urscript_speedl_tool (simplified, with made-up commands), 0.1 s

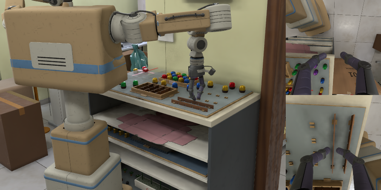R 215 501 1412, 0 100 -1, -69 -1 -72, 14, tips 0 -16 146, 0 15 146. L -408 364 1726, 0 100 0, -78 0 62, 35, tips 0 26 147, 0 -25 146. Base. Camera 550, -1 32 95, 100 4 0

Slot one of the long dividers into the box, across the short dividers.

right: speedl(in_tool([-0.011, 0.004, 0.071, 0.00, 0.00, 0.00]), a=5)
right: rq_move(228)
right: set_thumb([0.000, 0.000, 0.000])
right: set_index([0.000, 0.000, 0.000])
left: speedl(in_tool([-0.001, 0.004, 0.001, 0.00, 0.00, 0.00]), a=5)
left: rq_move(185)
left: set_thumb([0.000, 0.000, 0.000])
left: set_index([0.000, 0.000, 0.000])
set_base([0.000, 0.000, 0.00])
